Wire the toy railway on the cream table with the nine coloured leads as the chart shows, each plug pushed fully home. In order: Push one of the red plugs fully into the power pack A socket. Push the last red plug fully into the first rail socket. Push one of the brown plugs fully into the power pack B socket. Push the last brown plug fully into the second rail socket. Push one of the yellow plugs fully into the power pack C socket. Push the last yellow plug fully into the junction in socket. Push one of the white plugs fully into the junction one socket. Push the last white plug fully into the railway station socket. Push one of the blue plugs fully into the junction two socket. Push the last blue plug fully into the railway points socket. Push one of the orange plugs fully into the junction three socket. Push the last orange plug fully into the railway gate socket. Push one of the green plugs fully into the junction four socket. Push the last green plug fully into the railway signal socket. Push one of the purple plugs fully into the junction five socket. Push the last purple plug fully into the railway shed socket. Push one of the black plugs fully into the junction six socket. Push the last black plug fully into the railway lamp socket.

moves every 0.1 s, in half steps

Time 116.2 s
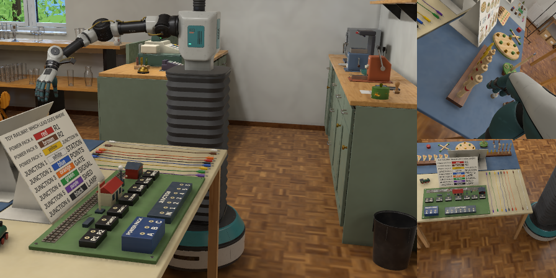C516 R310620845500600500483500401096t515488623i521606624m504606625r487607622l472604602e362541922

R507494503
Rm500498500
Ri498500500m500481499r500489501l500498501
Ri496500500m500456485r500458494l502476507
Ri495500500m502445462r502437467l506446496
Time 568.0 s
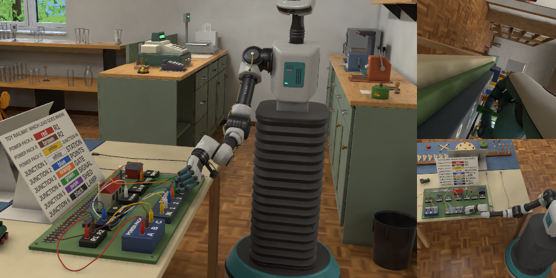C516 R474658640419546464541501409001t516535606i518556608m506545563r490543556l478542550e534629750

Rt500493501i499509500m500499502r500499502l500499501
R506492502t501492501i499508500m500499506r500498503l501497503
R522484511t501497501i499505500m500498507r500497504l500499504
R540474518t501500500m500499507r500499506l501499503
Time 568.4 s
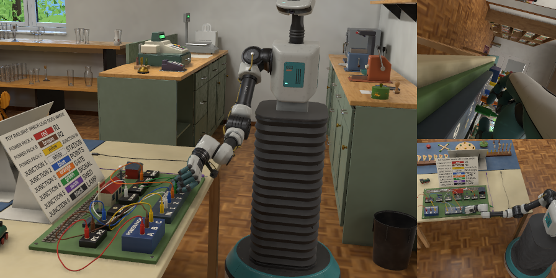C516 R476657640419546464541501409013t517527607i518566608m506544568r490541559l478539553e535630751

R551462524m500500505r500499505l501500506
R549450523m500500504r500500504
R538430517
R527410515500502500500m500500501r500500502
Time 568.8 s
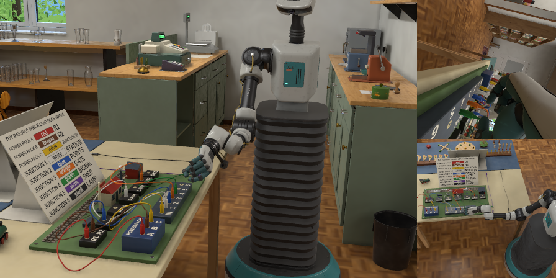C516 R485647644419546464541501409012t517528607i517566608m506543574r490540565l479539559e541634756

R514400518504502491500l500500501
R503406525507502481500
R491434529511502472500
R484472530513502466500
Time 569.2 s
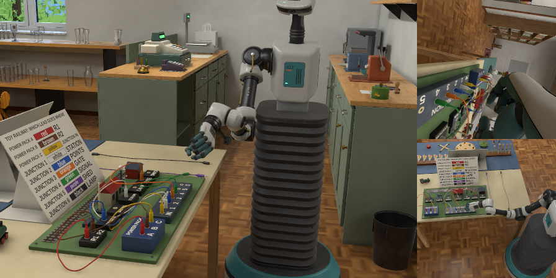C516 R486631649424556467540500408012t517528607i517566608m506543574r490540566l479539560e539632753

R480490531514502463500
R477494532514502463500
R477494532516502463500
R480494531514502463500
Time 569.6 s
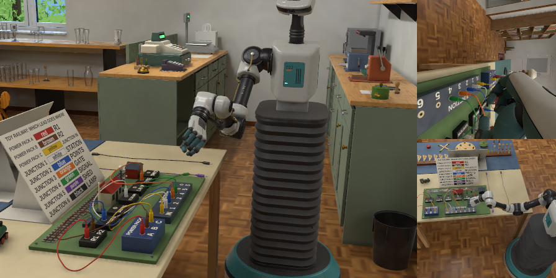C516 R482631655439574473539499408012t517528607i517566608m506543574r490540566l479539560e527628753

R480494531514502463500
R478498530514502463500
R478498530514500463500
R478498530515500461500
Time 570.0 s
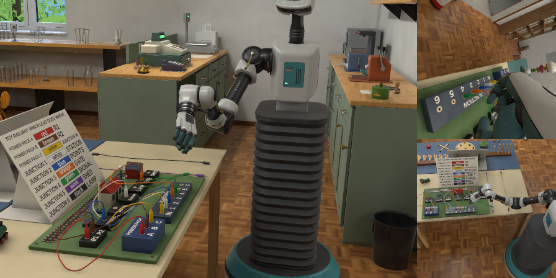C516 R478632662463592484538499407012t517528607i517566608m506543574r490540566l479539560e514622754

R478496528514502463500
R478498528514502463500
R478498530514502463500
R476498529514502463500
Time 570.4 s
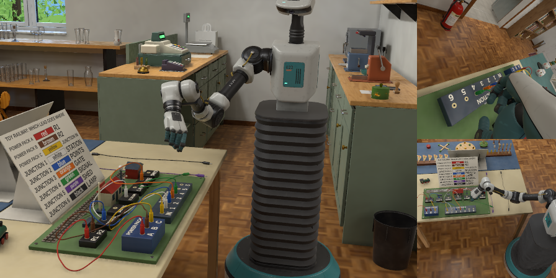C516 R474632668488599494537499407012t517528607i517566608m506543574r490540566l479539560e504615756

R476498529514502463500
R478500530514502463500
R478502530514502463500
R478502530514502465500
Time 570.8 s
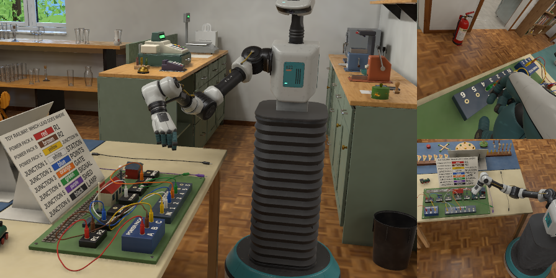C516 R470633674515599505535499406012t517528607i517566608m506543574r490540566l479539560e496607756

R478502530513502466500
R480500529512502468500
R484500524510500474500
R490498520507500481500
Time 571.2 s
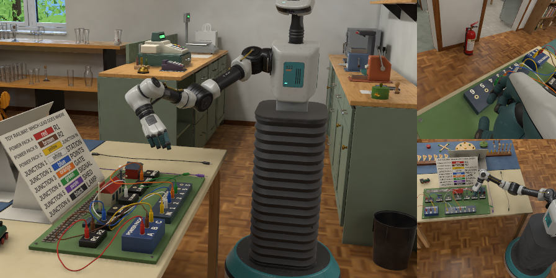C516 R466634679537592513534499406012t517528607i517566608m506543574r490540566l479539560e493597752

R498498512
R502496507
hold
R503494503500500500500
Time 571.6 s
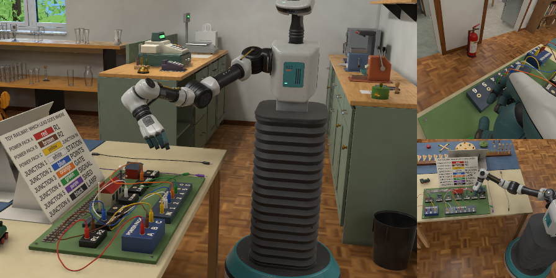C516 R465634681540590514534499406012t517528607i517566608m506543574r490540566l479539560e492595751

R503496503
hold
R507498505
R511502511499494504500
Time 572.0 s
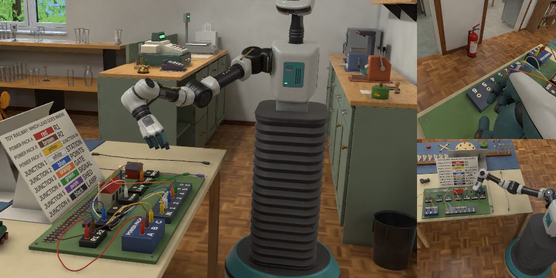C516 R465634681541590514534499406012t517528607i517566608m506543574r490540566l479539560e492595751

R515506521495486507500
R521512529492478510500
R525516535489472513500t500501500i500499500
R528520539487468512500
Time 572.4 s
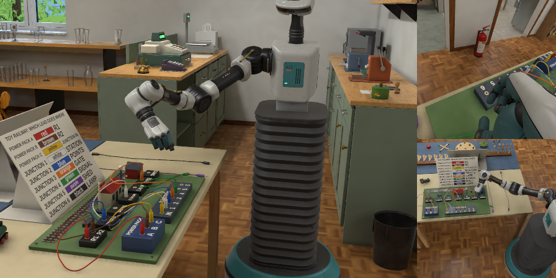C516 R468637685533593515547497412012t517528607i517566608m506543574r490540566l479539560e491602758

R527520541487468512500
R527522541488468515500
R530522539488466515500i500499500
R530520539488466515500
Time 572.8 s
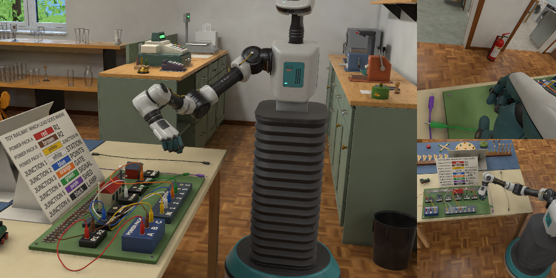C516 R472642692521597512564496423011t517529607i517565608m506543574r490540566l479539560e490610768

R530520539487466512500
R527522541487468512500
R527522541489468513500
R526520538489470513500
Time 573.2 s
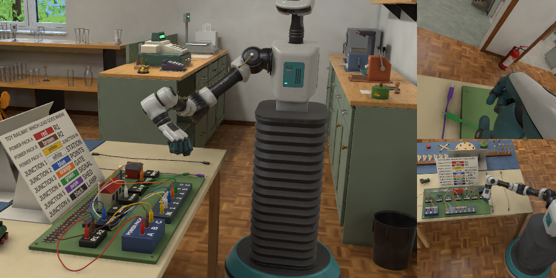C516 R477647700509599507581496441010t517529607i517565608m506543574r490540566l479539560e489614778

R524518537489472511500
R519514529492478510500
R515510521493484506500
R508504512497490503500
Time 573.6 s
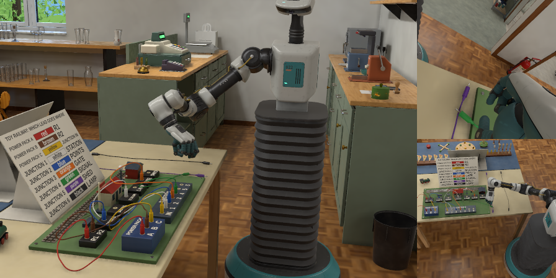C516 R482651706500600501591500458010t517529607i517565608m506543574r490540566l479539560e488616785

hold
hold
hold
hold
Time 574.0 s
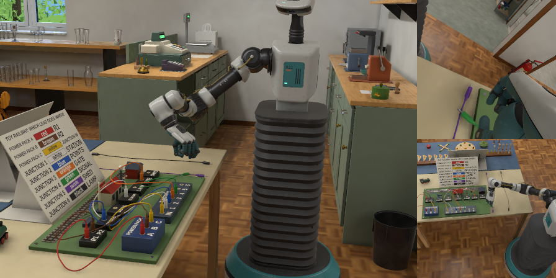C516 R482652707500600500591500459010t517529607i517565608m506543574r490540566l479539560e488616786

R502510501
R502526501
R502538501
R501538503
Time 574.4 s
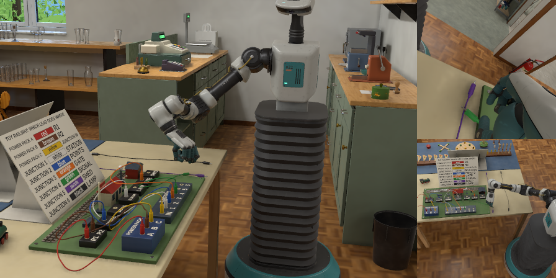C516 R482658707500600500591500459010t517529607i517565608m506543574r490540566l479539560e490618785

R501534503
R501528503
R502514501
R502504501499500502500
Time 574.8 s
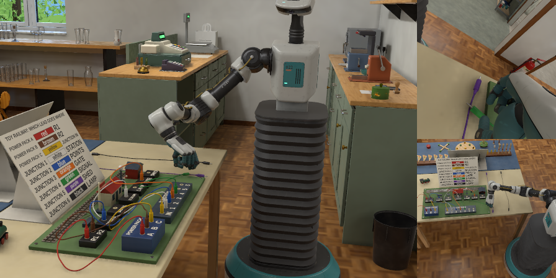C516 R481663707500600500591500459010t517529607i517565608m506543574r490540566l479539560e492620785

hold
hold
hold
R502500501
R502504501
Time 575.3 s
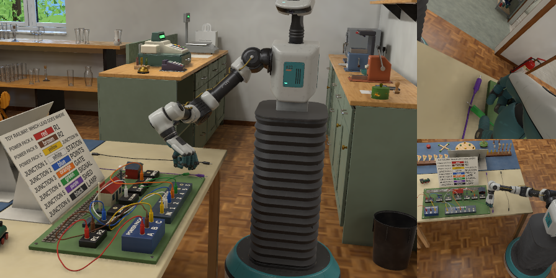C516 R481664707500600500591500459010t517529607i517565608m506543574r490540566l479539560e492620785

R504508501
R504508501
R501510503
R502508501
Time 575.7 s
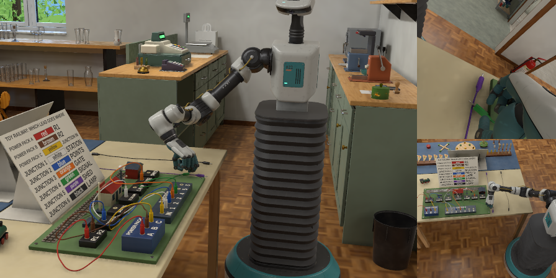C516 R481666707500600500591500459010t517529607i517565608m506543574r490540566l479539560e493621784

R502508501
R502508501
R502508501
R504506501
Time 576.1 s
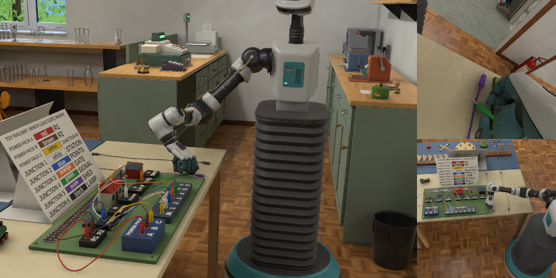C516 R481668707500600500591500459010t517529607i517565608m506543574r490540566l479539560e494622784

hold
R501498503
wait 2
Rt501505500i501495500
hold
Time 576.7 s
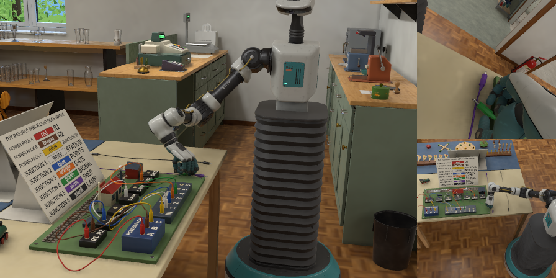C516 R481669707500600500591500459009t517530607i518564608m506543574r490540566l479539560e494622784

Rt500504500i500495500
Ri501495500
Rt500501500i501495500
Rt500502500i501494500
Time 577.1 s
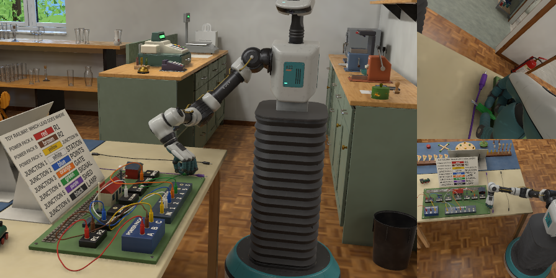C516 R481669707500600500591500459002t517534607i519557609m506543574r490540566l479539560e494622784

Rt500499499i500499499
Rt500502497i500498497m500500499r500500498l500500499
Rt501504497i501497497m500500497r500500497l501500497
Ri500497498
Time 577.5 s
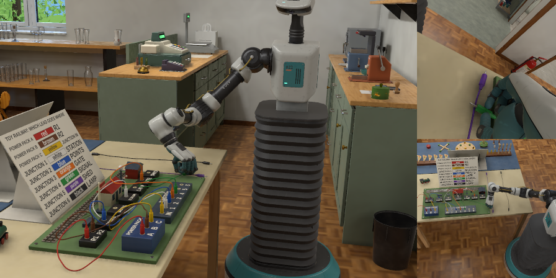C516 R481669707500600500591500459001t517534606i519556608m506543573r490540564l479539558e494622784

Rt501504498i501495498m500500497r500500497l501500497
Rm500500497r500500497
Rm500500497l500500498
Ri500495498m500500497r500500497l500500498
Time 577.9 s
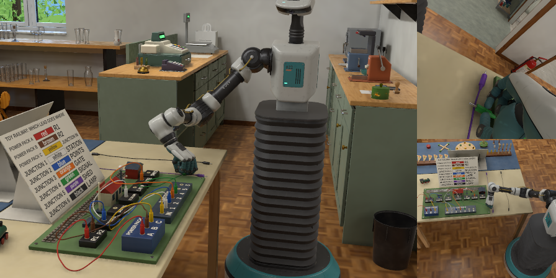C516 R481669707500600500591500459001t518534606i519556608m506543569r490540561l479539555e494622784

hold
Rt500505498m500500497r500501497l500501498
R502484501t501508496i502492496m500500497l500501498
R502466501t501509495i502491495
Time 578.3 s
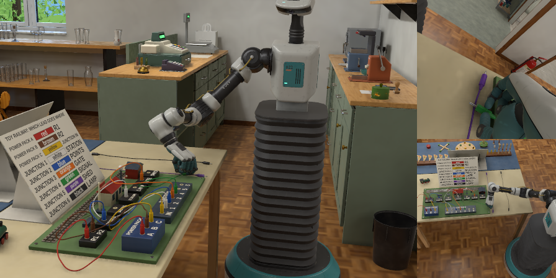C516 R481668707500600500591500459001t518534607i519556608m506543565r490541558l479540553e494622784

R502452501498502499500t501510495i502490495m500501498r499501499l500501499
R503450499l500501499
R504458491501508498500t501511495m500501499r500501499
R505464481501514498500i501490494m500501499r500501499l500501499
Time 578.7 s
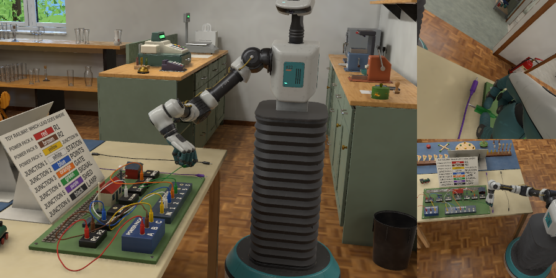C516 R481659706500600500590500457001t518534607i520556609m506544563r490542557l478541552e491619785

R507478471500522500500
R509488461500530500500
R509494454500536500500
R508496452500538500500
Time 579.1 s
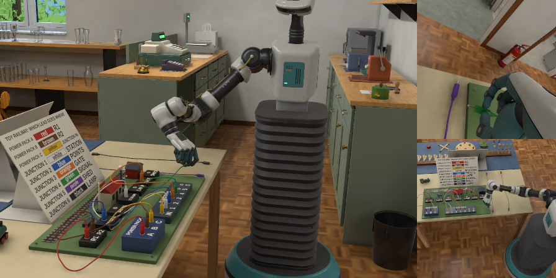C516 R483657698501600500580499440001t518534607i522555609m506545563r490542556l478542551e493620781

R508498456499534502500
R506500462499530502500
R504510472499522502500
R505520482498514499500
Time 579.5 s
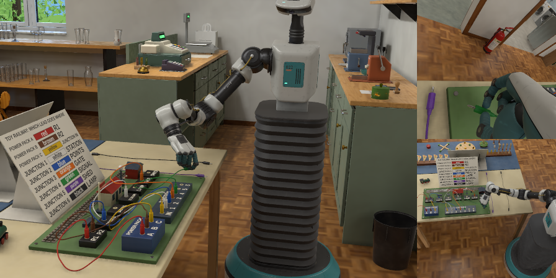C516 R483658690500600500566500425001t518534607i522555609m506545563r490542556l478542551e498623777

R505528493500508500500
R503530499
R502530501499500502500
R502530501
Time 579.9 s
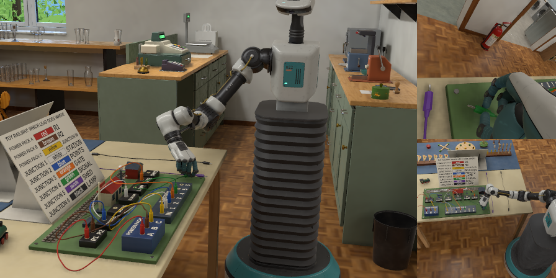C516 R484665689501600500563500422001t518534607i522555609m506545563r490542556l478542551e501625776

R502520501
hold
Rt503510495r500501500
hold
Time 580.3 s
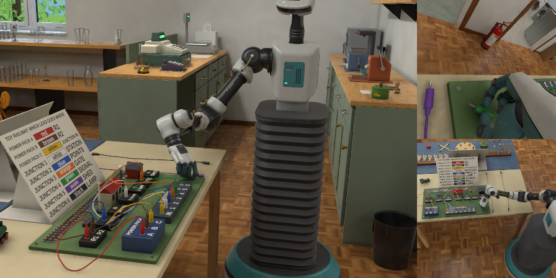C516 R484667689500600500563500423001t518534607i522555608m506545563r490542556l478542551e501626776

R502498501
hold
hold
hold
hold
R502496501
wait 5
Rt504511494
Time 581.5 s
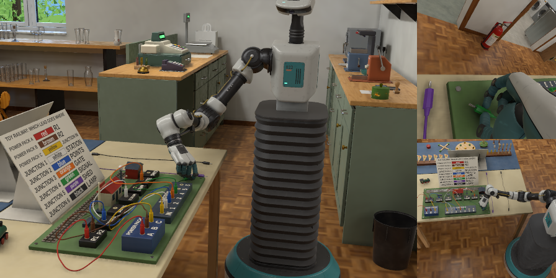C516 R484667689500600500563500423001t518534607i522555609m506545563r490543556l478542551e501626776

hold
Rt503508496i499492495
Rt500502499i499498499
Rt498499500i500501500
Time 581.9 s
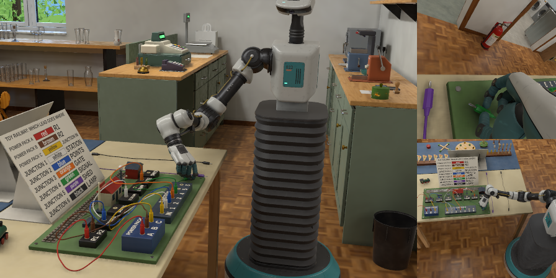C516 R484667689500600500563500423002t519534607i521555609m506545563r490543556l478542551e501626776

Rt499496502i501504500
Rt499494502i501507500m500500501
Rt500493501i499510500m500499505r500498504l500500503
Rt500498498i497507499m500499506r500499503l501498505
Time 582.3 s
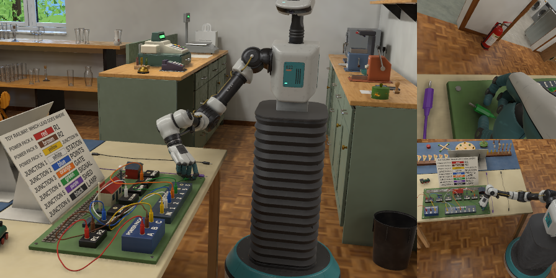C516 R483667689500600500563500423011t518528608i522562609m506545564r490542557l478542552e501626776

Rm500500506r500498507l501498506
Ri497500500m500500506l500499503
Rm500499505r500500503l500500502
R502494501m500499504r500500502l500500502
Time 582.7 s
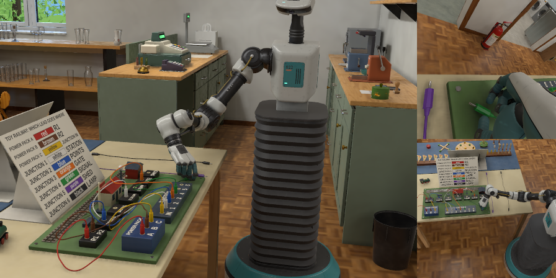C516 R484667689500600500563500423012t518528606i518566608m506544572r490541564l478540557e501626776

R503484503r500500502
R503470503
R503456503r500500501l500499501
R502450501
